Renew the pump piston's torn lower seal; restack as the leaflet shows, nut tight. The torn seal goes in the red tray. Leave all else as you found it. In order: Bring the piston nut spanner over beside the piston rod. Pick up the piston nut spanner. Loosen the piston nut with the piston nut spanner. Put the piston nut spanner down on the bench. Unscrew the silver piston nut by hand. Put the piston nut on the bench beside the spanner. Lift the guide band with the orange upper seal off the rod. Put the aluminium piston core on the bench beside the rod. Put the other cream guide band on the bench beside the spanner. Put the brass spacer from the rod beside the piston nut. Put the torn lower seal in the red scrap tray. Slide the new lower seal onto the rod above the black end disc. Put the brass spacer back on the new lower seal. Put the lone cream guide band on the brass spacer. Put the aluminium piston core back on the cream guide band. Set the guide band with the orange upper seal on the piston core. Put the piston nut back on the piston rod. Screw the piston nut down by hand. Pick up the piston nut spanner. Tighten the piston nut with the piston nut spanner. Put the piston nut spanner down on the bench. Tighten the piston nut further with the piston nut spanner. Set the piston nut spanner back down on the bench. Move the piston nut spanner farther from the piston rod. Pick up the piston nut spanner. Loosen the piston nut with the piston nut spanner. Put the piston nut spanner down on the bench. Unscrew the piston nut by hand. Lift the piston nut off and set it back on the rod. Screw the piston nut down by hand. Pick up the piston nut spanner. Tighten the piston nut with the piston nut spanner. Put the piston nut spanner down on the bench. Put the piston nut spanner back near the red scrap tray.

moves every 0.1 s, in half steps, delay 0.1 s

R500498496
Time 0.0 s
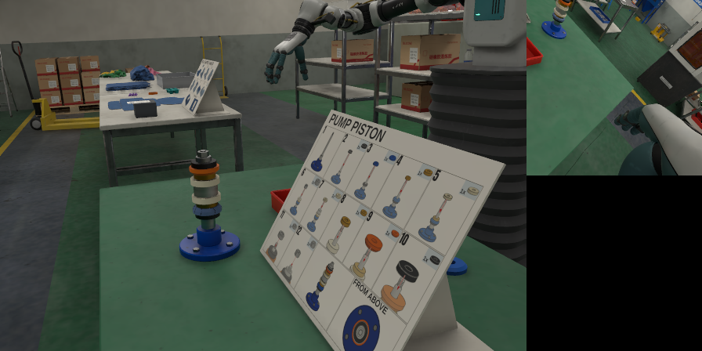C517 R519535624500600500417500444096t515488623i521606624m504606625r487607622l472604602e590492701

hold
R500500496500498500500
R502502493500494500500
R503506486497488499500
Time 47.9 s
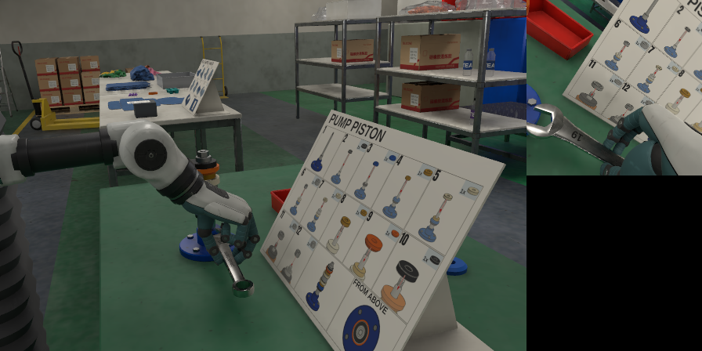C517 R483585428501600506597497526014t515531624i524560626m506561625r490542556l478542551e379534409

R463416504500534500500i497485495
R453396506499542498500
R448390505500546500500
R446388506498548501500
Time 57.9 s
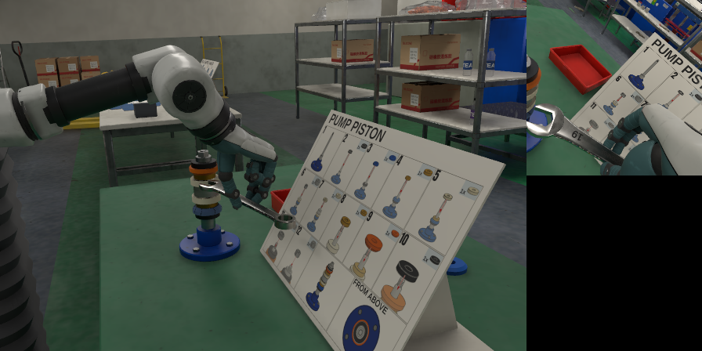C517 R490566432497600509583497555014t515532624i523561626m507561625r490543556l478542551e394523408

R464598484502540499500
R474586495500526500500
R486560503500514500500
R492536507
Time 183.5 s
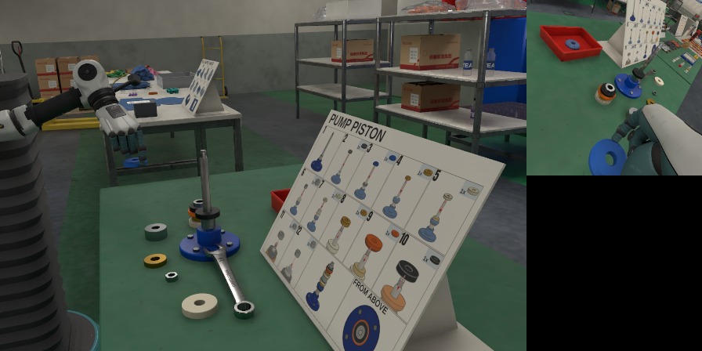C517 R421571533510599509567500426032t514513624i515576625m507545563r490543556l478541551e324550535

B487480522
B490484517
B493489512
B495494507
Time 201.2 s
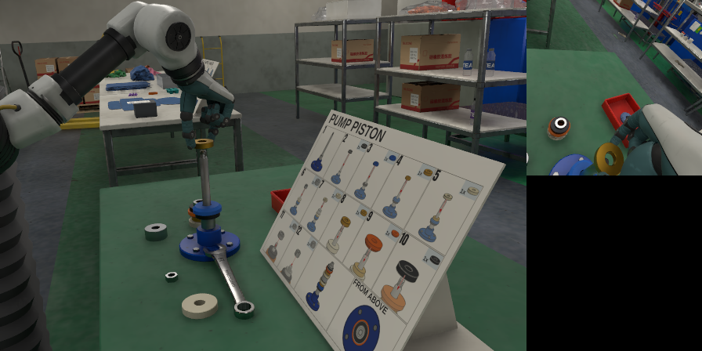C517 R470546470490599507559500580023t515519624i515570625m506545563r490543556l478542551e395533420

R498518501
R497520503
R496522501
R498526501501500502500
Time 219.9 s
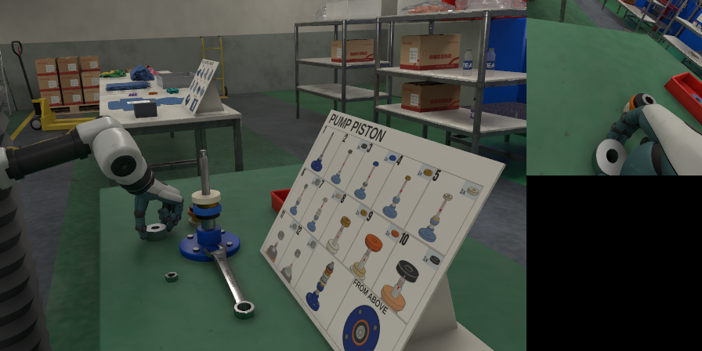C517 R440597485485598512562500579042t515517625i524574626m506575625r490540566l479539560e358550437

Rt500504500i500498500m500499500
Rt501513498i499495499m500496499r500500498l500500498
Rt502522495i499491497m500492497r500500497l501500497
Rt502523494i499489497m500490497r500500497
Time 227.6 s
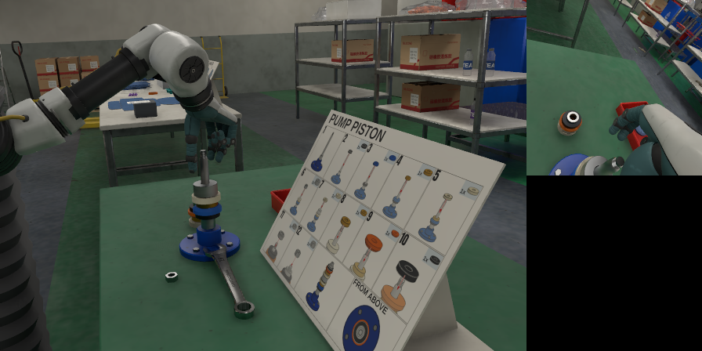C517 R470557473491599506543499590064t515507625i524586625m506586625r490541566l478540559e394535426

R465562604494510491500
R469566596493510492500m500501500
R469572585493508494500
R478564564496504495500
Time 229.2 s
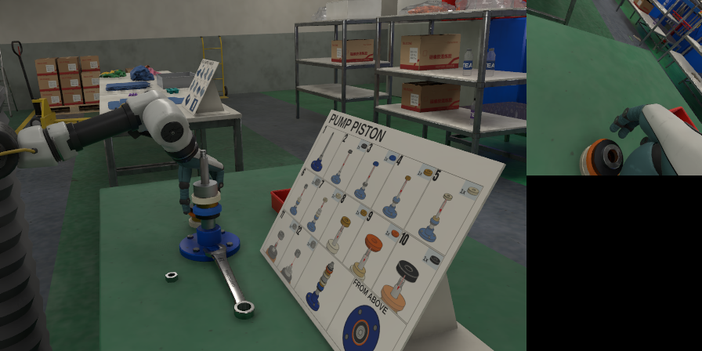C517 R462592502498600501550500587071t515504624i524590625m506590625r490541566l479539560e376546459

R499540503
R499520503
R499504503
hold
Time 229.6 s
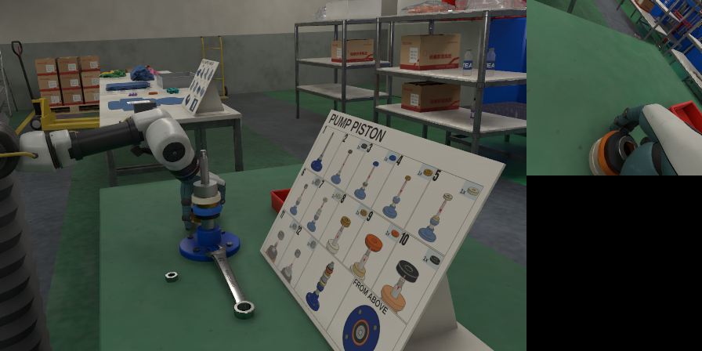C517 R462598502499600501550500586071t515504624i524590625m506590625r490541566l479539560e376546459

hold
Rt500505500i500494500m500495500
hold
Rt500505500i500494500m500495500
Rt500504500i500494500m500495500
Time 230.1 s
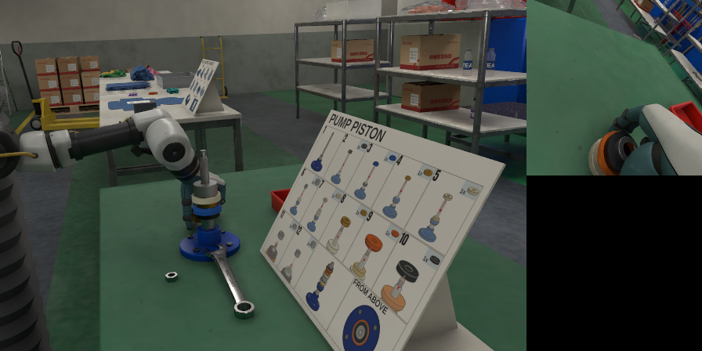C517 R462598502499600501550500586062t515508624i524585625m506585625r490541566l479539560e376546460

Rt500504500i500495500m500495500
Rt500504500i500495500m500495500
Rt500504500i500495500m500495500
Rt500504500i500495500m500495500
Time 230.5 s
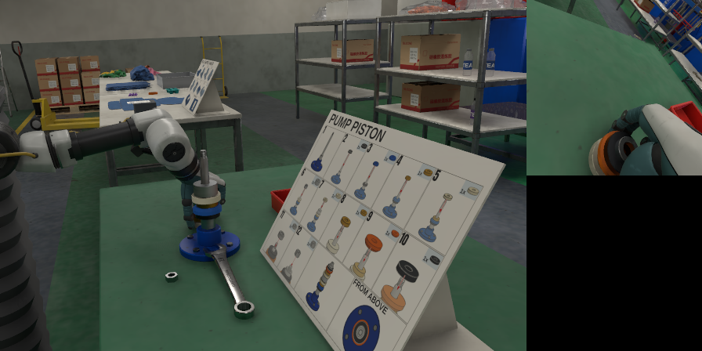C517 R462598502499600501550500586052t515512624i524578625m506580625r490541566l479539560e376546460

Rt500499500i499500500m500495500
Rt500505500i499498500m500498500
Rt501516498i499493499m500494498r500500498l500501498
Rt501526495i499488498m500490497r500500497l501500497
R498496501t501527495i499488498m500489497r500500497l501500497
R498492501t501527494i499486497m500487496r500500497l501500497
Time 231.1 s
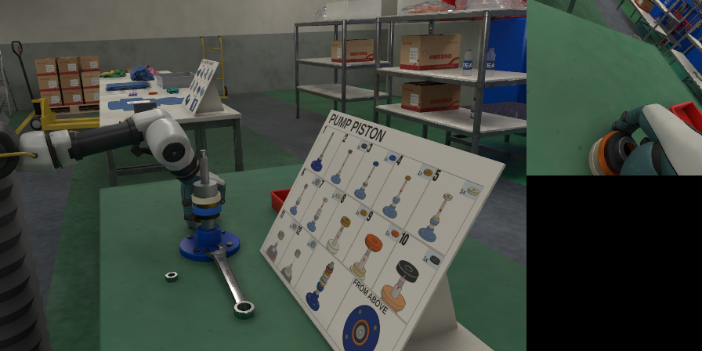C517 R462598502499600501550500586047t515514624i524576625m506577625r490541564l479539558e376546460

R498478501i499485497r500500497
R498458501t502527494r500500497l500500498
R501444502r500500497l500500498
R499446503
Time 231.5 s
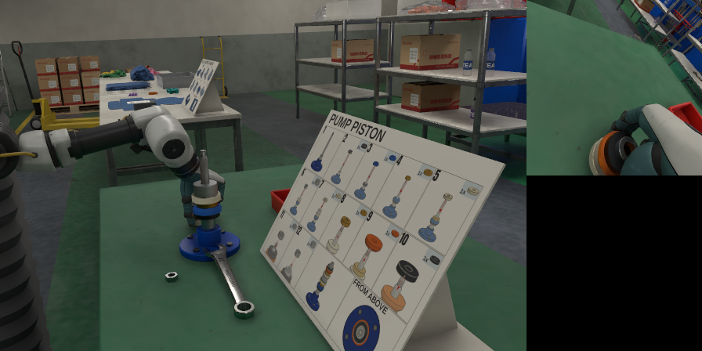C517 R462595502498600501550500586046t515515624i524576625m507577625r490540560l479539555e376546459

R498462501r500501498l500501498
R498478501
hold
Rr499501498l500501499
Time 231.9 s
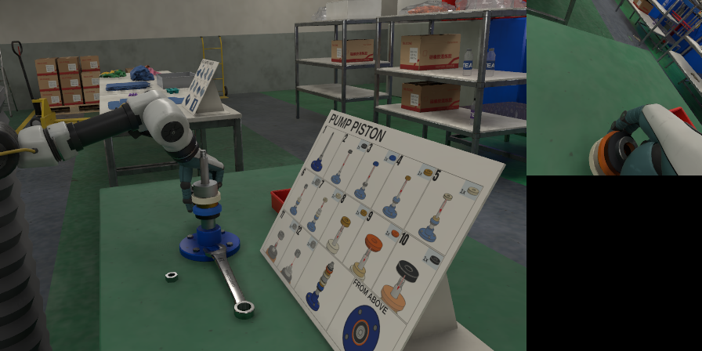C517 R462588502499600501550500586046t515515624i525576625m507577625r490541558l479540552e376546460

hold
R498492501
R498480494
R499464486
R497434471500502500500t503527494r500501500l500501500
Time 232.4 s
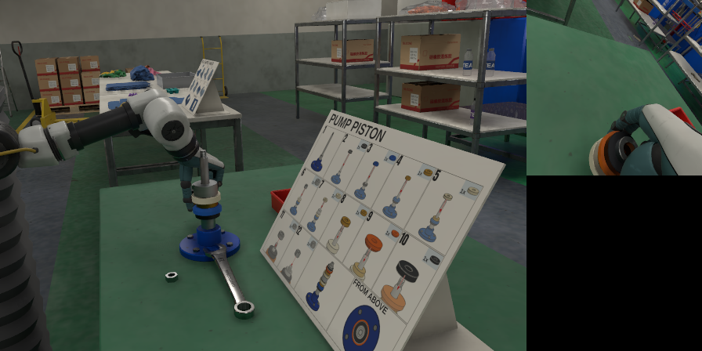C517 R462587502499600501550500586046t515515624i525576625m507577625r490542556l478541551e377546459

R498406458
R497388449500504500500
R498382445
R499380442
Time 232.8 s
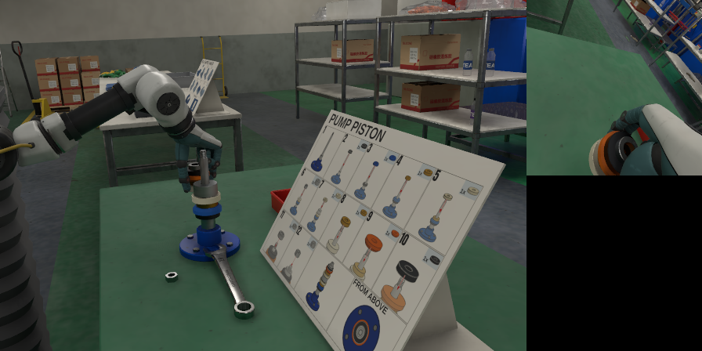C517 R462572495499600501551500586046t515515624i525576625m507577625r490543556l478542551e379546453

R505384440500502500500
R517394433501504502500
R527412427499506503500
R536442428499510503500
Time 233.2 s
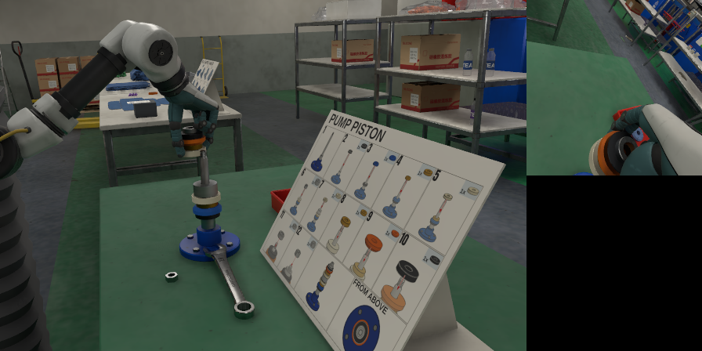C517 R463551483499600501553500585046t516515624i525576625m507577625r490543556l478542551e388542439

R532474438500512500500
R521498462
R508506482500504500500
R500506496
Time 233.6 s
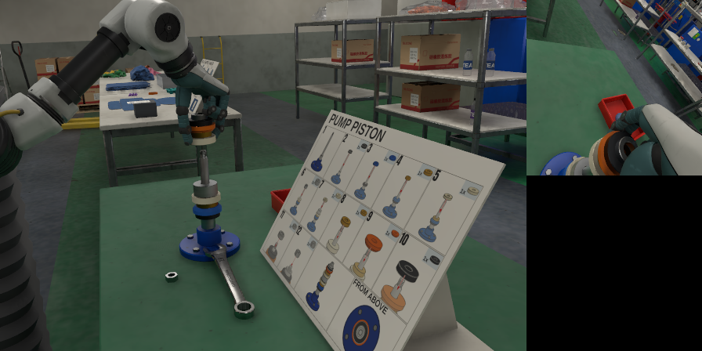C517 R470545470498600501558500581046t515515624i525576625m507577625r490543556l478542551e394535424

R498500501
hold
hold
R496496501
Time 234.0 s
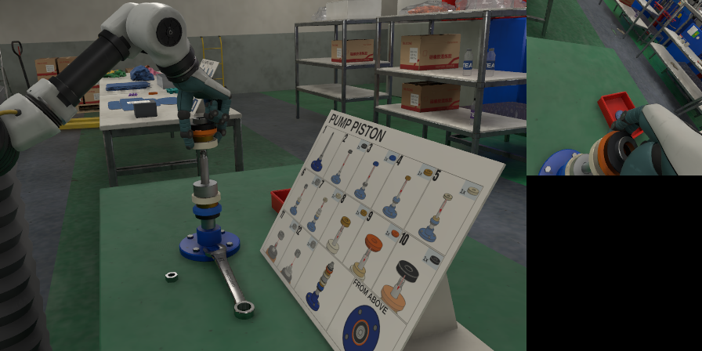C517 R470546470498600501559501581046t516515624i525576625m507577625r490543556l478542551e393535423

R496498501
R496502501
R498506501
R498514501
R496518501
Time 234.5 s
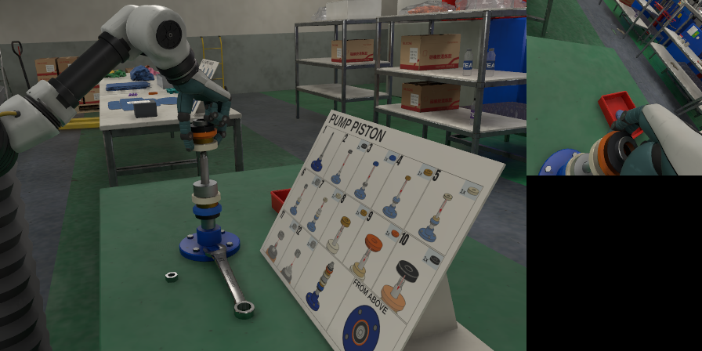C517 R470547469498600501559501581046t516515624i525576625m507577625r490543556l478542551e393535423

R496520501
R497522503
R499532503
R496544501
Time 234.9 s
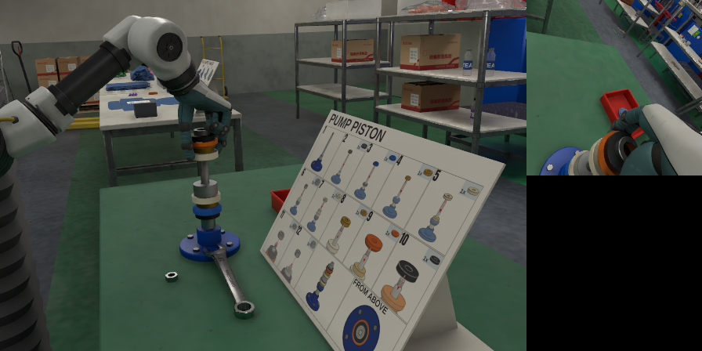C517 R470552469498600501559501581046t515515624i525576625m507577625r490543556l478542551e391537424

R496548501
R496544501t503521496i498490498m499490498
R499530503t501507500i499496500m500497500
R499516503t500499500i500501500m500501500
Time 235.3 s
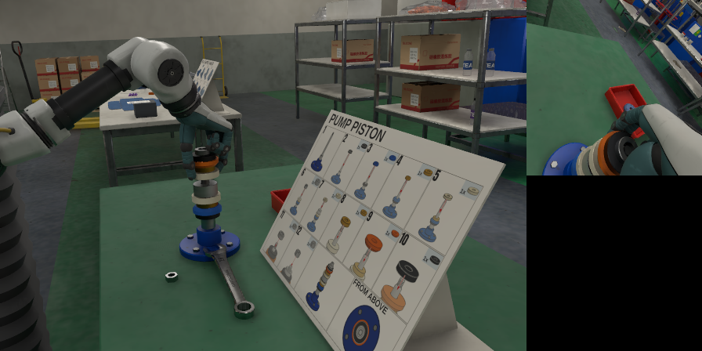C517 R470562469498600501559501581047t516514624i524576625m506577625r490543556l478542551e387539425

Rt500497500i501503500m501503500
Rt500496500i501505500m500505500
Rt500489499i500513500m500513500r500499502l501498503
R498498501t499492500i499510500m500510500r500498506l500499503
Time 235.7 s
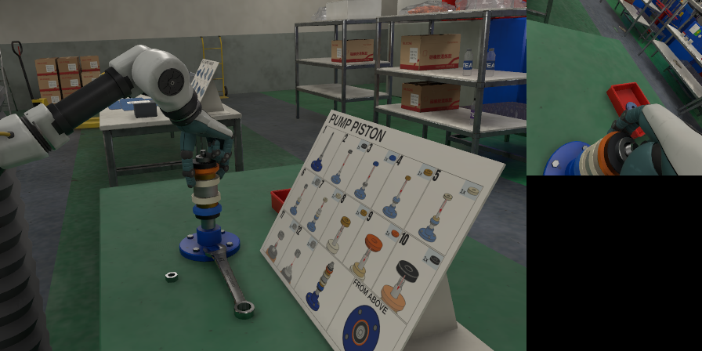C517 R470564470498600501559500581056t516510625i525581625m507581625r490543556l478542551e387540426

Rm500506500r500500505l501498505
Rt499500500r500500503l500499503
Rt500501500r500500502l500500503
R498492501r500500502l500500502
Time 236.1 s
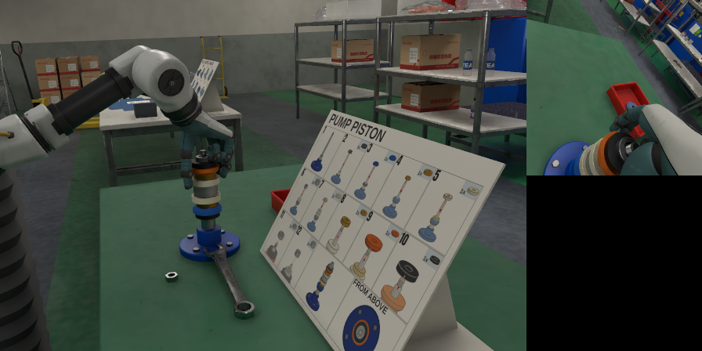C517 R470564470498600501559501581071t515503624i524589625m507590625r490542562l478540556e387540426

R498482501r500500502
R498462501r500500502l501500501
R498436501l501500501
R500422489500494500500r500499501
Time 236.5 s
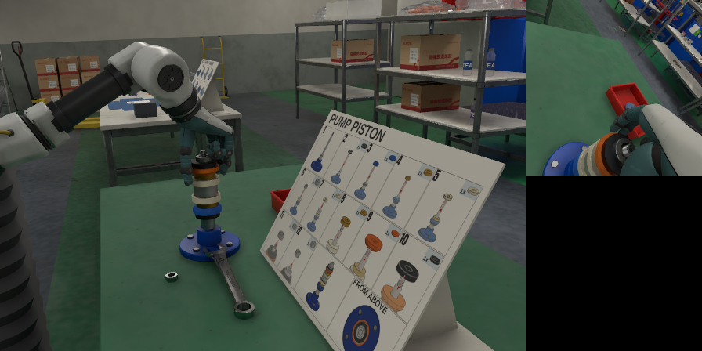C517 R470561469498600501559500581071t515504624i524589625m507590625r490541564l478540558e387539425

R500420468504480500500r500499501l500499501
R495436438507462502500t500512500i500488500m500488500
R486460409507444502500
R473496399504440500500t500511500i500488500m500488500
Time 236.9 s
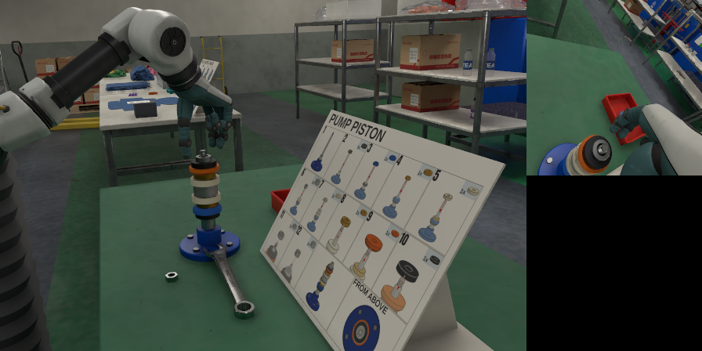C517 R470547464498600503549499587065t515507625i524586625m507587625r490540566l478539559e394530413

R466532412502448499500t500510500i500490500m500489500
R463568437501460497500t500509500i500495500m500495500
R468598461501472497500t500503500i500496500m500495500
R472618472501480497500t500503500i500498500
